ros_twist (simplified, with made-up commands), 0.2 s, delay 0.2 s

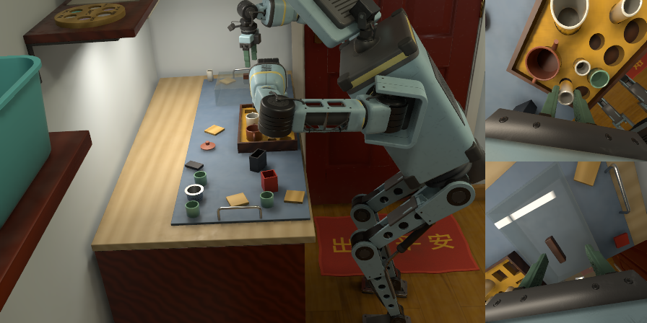R 585 -376 155, 0 -1 -100, -18 -98 1, 72. L 446 75 88, 0 0 -100, -87 -50 0, 27. Base. Camera 204 1681 931, 18 -84 -52, -98 -17 -7

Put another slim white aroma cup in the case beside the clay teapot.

right_twist: {linear: {x: 0.000, y: 0.000, z: 0.000}, angular: {x: 0.00, y: 0.00, z: 0.00}}
right_gripper: {position: 0.072}
left_twist: {linear: {x: 0.001, y: 0.001, z: -0.024}, angular: {x: 0.00, y: 0.00, z: 0.00}}
left_gripper: {position: 0.000}
cmd_vel: {linear: {x: 0.000, y: 0.000}, angular: {z: 0.00}}
